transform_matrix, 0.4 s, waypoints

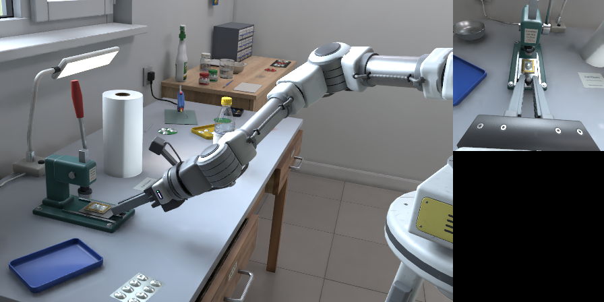R 596 315 38, 78 29 -55, 34 -94 0, 15. Camera -103 848 494, 59 -72 -35, -75 -65 7
matrix: 0.517 0.345 0.784 0.596 0.192 -0.939 0.287 0.315 0.834 0.002 -0.551 0.038; gripper: 0.015

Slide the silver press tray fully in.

matrix: 0.514 0.342 0.786 0.623 0.190 -0.940 0.284 0.327 0.836 0.003 -0.548 0.037; gripper: 0.011
